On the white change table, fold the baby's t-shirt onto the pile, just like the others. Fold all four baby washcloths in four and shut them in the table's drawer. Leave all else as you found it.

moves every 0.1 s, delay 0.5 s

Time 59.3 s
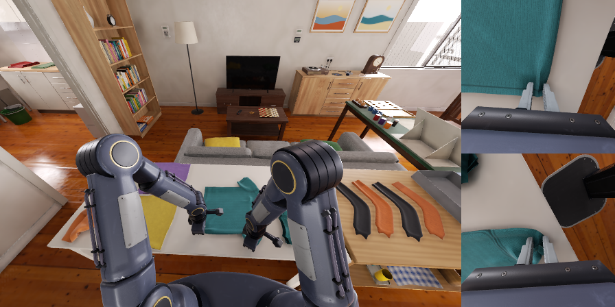C542 R523686311500600500451500413013e532551296 L468686326500600500499500400012e435558312

L500502504
L500502505
hold
hold
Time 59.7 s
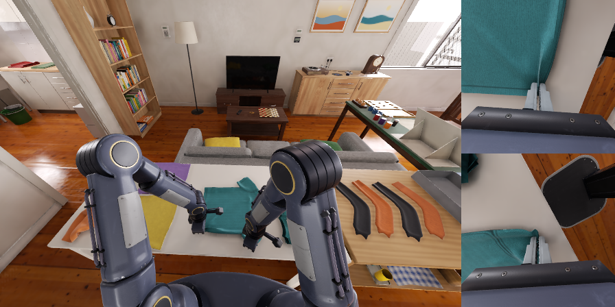C542 R523686311501600500451500413003e531551296 L468686327500600500499500400004e435558312

hold
L501501500
hold
hold
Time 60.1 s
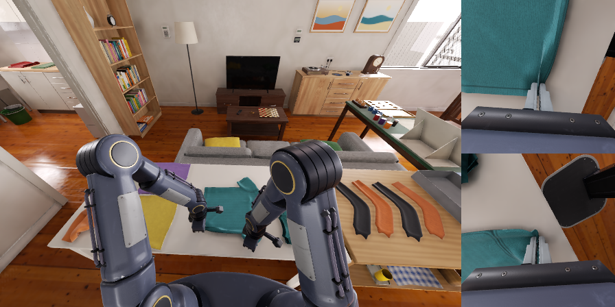C542 R523686311500600500451500413002e532551296 L468686329500600500499500400004e434559312

hold
R503496499500496500500 L500500500
R506490499500492500500 L500498500
R508484501500488500500 L501495500
R509479503500485500500 L501493501
R508478505500485500500 L501493502
R506479508500485500500 L500493502
R505480512500485499500 L500493503
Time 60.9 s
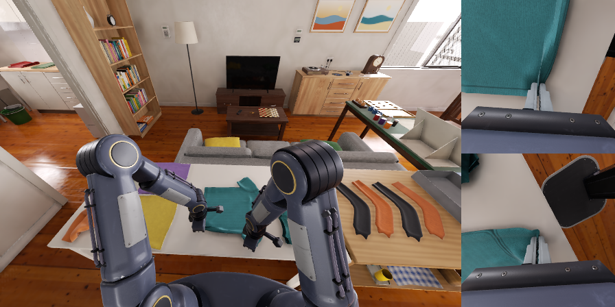C542 R524685311500600500455500411002e534550295 L468686329500600500499500400003e434559312

R504481514500487499500 L500494504
R502483517500490500500 L500495505
R501485518500493500500 L500495505
R501486519500495500500 L500495506
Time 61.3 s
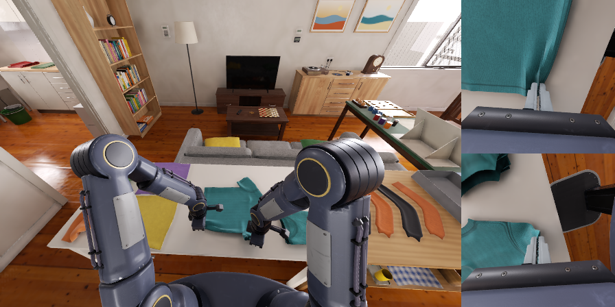C542 R528675314500600500478500403002e544544289 L468683330500600500499500400003e432557310

R501488521500495500500 L501496506
R500493521500496500500 L501497505
R500496522500498500500 L500498506
R500497523 L500499507
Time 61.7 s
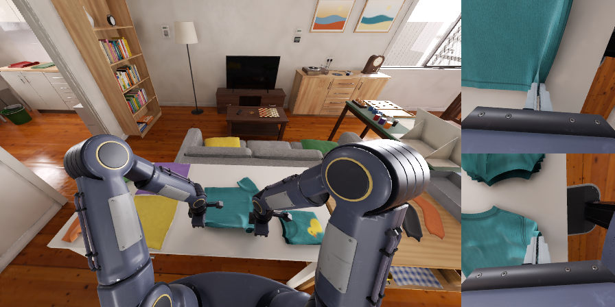C542 R529668321500600500493500400002e551543286 L467681332500600500499500400003e431557309

R500499523 L500499506
R500499523501499500500e502509514 L500499506
R501500523e502509515 L500499507
R501503523 L500500506
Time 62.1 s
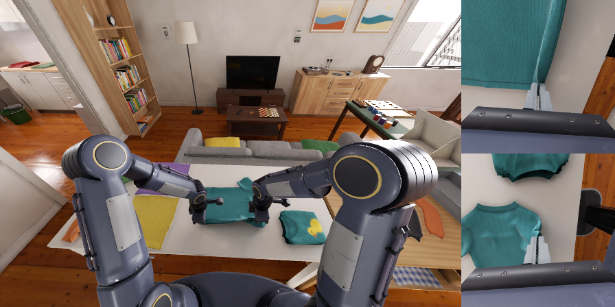C542 R529664331500600500499500400002e553544289 L468680335500600500499500400003e430557309

R500505522 L500501506
R500509521 L500503506
R500512520 L501503505
R500514518 L500503505
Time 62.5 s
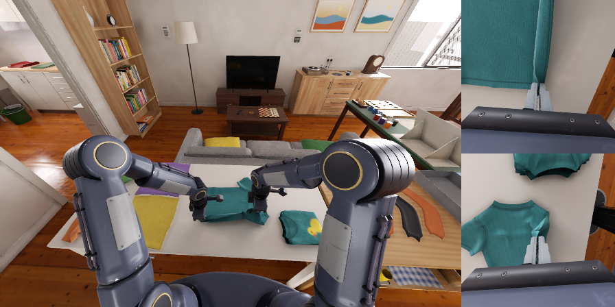C542 R529664342500600500500500400002e553547294 L468680338500600500499500400003e430558310

R500516516 L500504504
R500518514 L500505503
R501519513 L500505502
R501520509 L500505502
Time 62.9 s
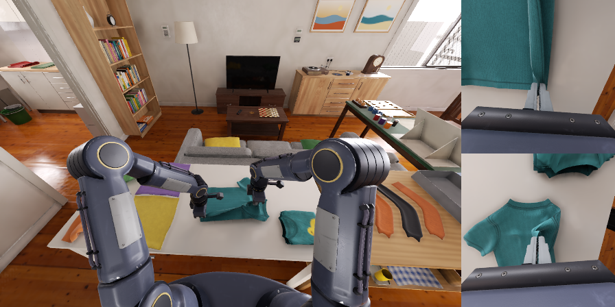C542 R529667350500600500500500400002e551553302 L468681341500600500499500400003e430560312

R500521506 L500505501
R500518503 L500504500
R500513501 L500503499
R500507500 L501502499
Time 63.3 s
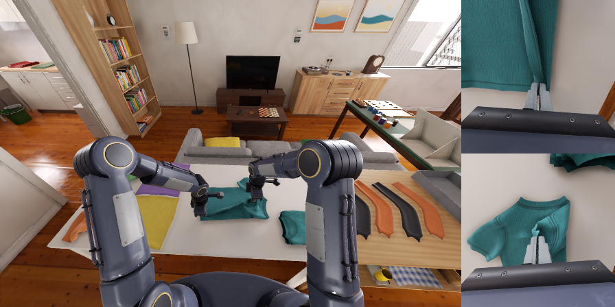C542 R529675358500600500500500400002e549560309 L468683343500600500499500400003e430562314

R501502499
hold
hold
R499493498 L500497498
